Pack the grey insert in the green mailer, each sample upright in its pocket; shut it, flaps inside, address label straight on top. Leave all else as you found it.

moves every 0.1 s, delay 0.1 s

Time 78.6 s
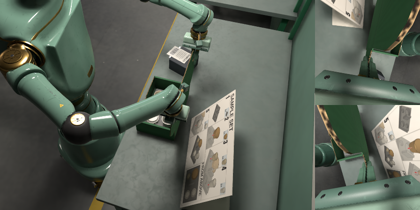C556 R516737388508597524595500468002e447675344 L539737462492597475405500530002e486685519

R497500502500508500500 L497499501500492500500
R496500502500513500500 L496499501500488500500
R495500503500516500500 L495499501500484500500
R494500503500518500500 L494499500500481500500
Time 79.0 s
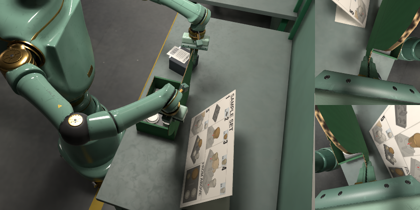C556 R515737389512597522588500452002e445674342 L538737462497597474401500514002e486686525

R494500504500519500500 L493499500500481501500
R495500504501519501500 L493499499500481501500
R495500504501519501500e498491498 L493499499500481501500
R496500505500519501500 L494499498500481501500e500494508
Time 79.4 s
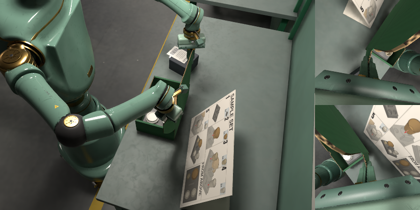C556 R513737390518597519574500433002e443672340 L536737462503597474401500489002e485685529

R496500505500519501500 L494499498500481501500
R496500506500519501500 L494499497501481501500
R496500506500519501500 L494499497501481501500
R497500506500519501500 L494499497500481501500
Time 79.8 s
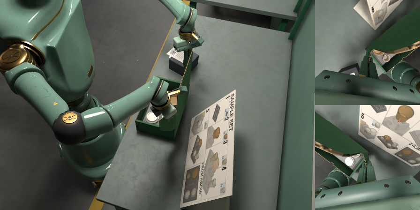C556 R512737392522597513551500414002e443669340 L534737462510597476408500461002e485683533

R497500506500519500500 L494499496500481500500
R497500507500519500500 L494499495500481501500
R498500507500518501500 L495499495500482501500
R499500507500518501500 L495499495500482501500
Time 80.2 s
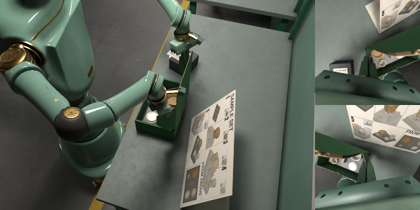C556 R511737394525597506525500403002e445666342 L532737461517597480423500436002e485682534

R499500507500518500500 L495499494500482501500
R499500507500518500500 L495499494500482501500
R500500507500518500500 L495499493500482501500
R500500507500518500500 L495499493500482501500
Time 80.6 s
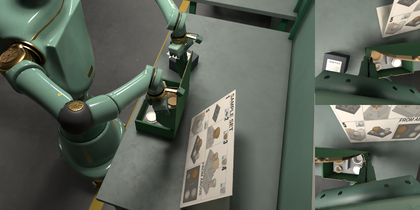C556 R510737396526597499497500400002e447664345 L530737459522596485444500417002e486680532

R500500508500519500500 L495499493500482501500
R497502508499517497500 L492501494499484498500
R492504509498513492500 L488502497497487493500
R486506509497509488500 L483505499496491489500
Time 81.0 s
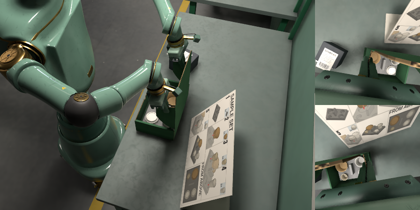C556 R509737399530595490469500405002e451660350 L527738458531595491470500405002e486677530

R483509509495504485500 L480507501495496486500
R481511509494501483500 L479510503494500484500
R480512509494499483500 L479511504495501484500
R481514508494499484500 L479512504495501484500
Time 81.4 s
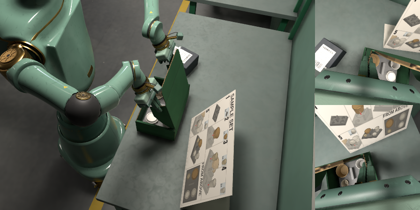C556 R502741401550585482464501407002e451661350 L521741459551585486474499403002e485680536

R482515508494499484500e508532508 L480514503495501483500
R484517507493499483500e505548505 L482516503495502483500
R486518507493499484500e501556506 L483517503495502483500
R487518507493499484500e495560506 L484518502495501483500
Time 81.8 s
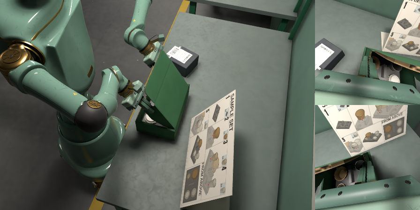C556 R495747404570567475465503407002e454674352 L513747462572567479474498404002e481690542

R488519507493499484500e488562507 L485519502495501483500
R490520507493499483500e482562508 L486521502495501483500
R490520506493499483500e478558509 L486522501495501483500
R492520505492500483500e477551511 L487522500496501483500
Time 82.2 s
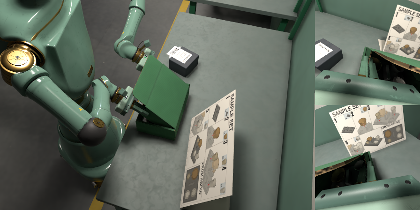C556 R490755406585544471466504406002e449700354 L508754463587543475474497404002e476704543

R493521504492500484500e476545513 L489523500496502483500
R495519504493500485500e478537513 L491521499496502485500
R496516504494500489500e482528511 L492517499497501489500e485523494
R498510503496500493500e488517508 L493512498499501494500e487517497
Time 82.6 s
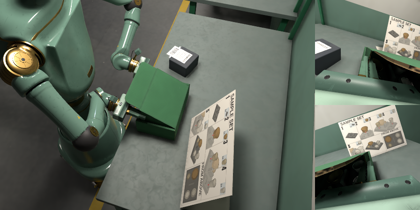C556 R487763407593519468467505406002e438719359 L506763464594518472472496404002e469716540

R499504503497500498500 L494507498501501498500
hold
hold
hold
R503495502499500506500 L498497497504502505500
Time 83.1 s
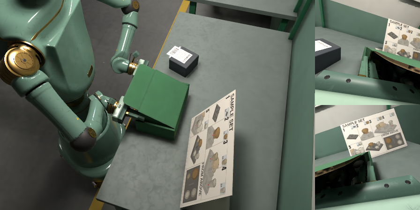C556 R486765407594514468467505406002e435723360 L505764464595513472473496404002e466721540

R504489501500500511500e500492490 L500492497506502510500
R506483500501500514500e499489485 L502487497507502514500
R507482500501499515500e499488485 L503485496507503515500
R507483500501499513500e500490488 L503486496506503513500
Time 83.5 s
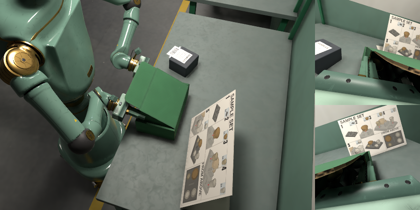C556 R487760406591530470467503405002e435718354 L506760464592528473472498404002e470713543

R506487500500499510530e500494493 L502490496505503510530
R504492501 L500495497503502505500
R502496501498500501500 L499498497
hold
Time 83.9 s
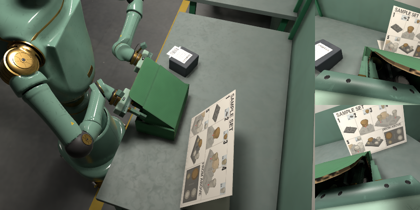C556 R489756406587541472468501405032e435716351 L507756464588540473471499404002e472709544

hold
R500500500 L500500500
R500500500500500500500
hold
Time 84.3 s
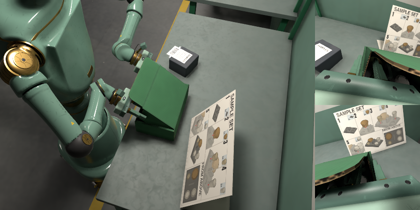C556 R489756406586541471468500405032e435717352 L507756463587541473470500404032e473709544

R498498501 L498499501
R488494504e488511501 L488494504
R476489506e479518500 L478489508500501500507
R467486502502499502500e472516493 L472484514501502501500
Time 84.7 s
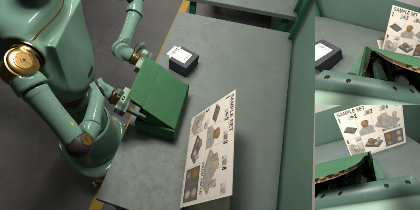C556 R487755407586541471468500405032e433718352 L505755464587541473470500405032e472709545

R466487494504497504500e472505483 L475482520501504503522
R476501480506496506500e480482469 L491485528502509506500
R489515471508495509500 L508488534503514508521
R498520475512496510500 L515488536504516509500
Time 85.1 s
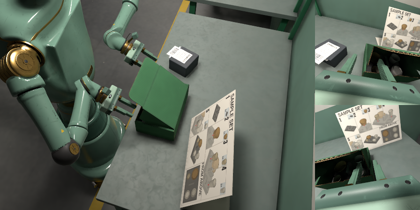C556 R475752404585548477472503404032e423719345 L496749472583545467463500407061e469703556

R499518484516498510500 L514485533505516510518
R499518490517499510500 L508481525505515511500
R500519490517498510500 L503477516505514511500e477461525
R501521489517498510500 L498473506508510511500e488470512
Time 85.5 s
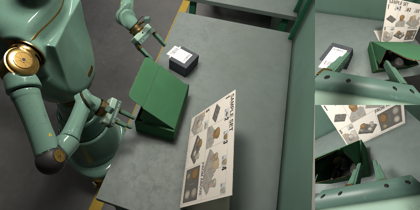C556 R474760396578562491474520406032e418705332 L501743486566559454443499418101e461679576

R502521489517498510500 L494470497511506512500e503470499
R502522489518498511500 L489468489512505513500e516462485
R502521489518498510500 L485467482513505514500
R500518491517498510500 L483468476514505514500
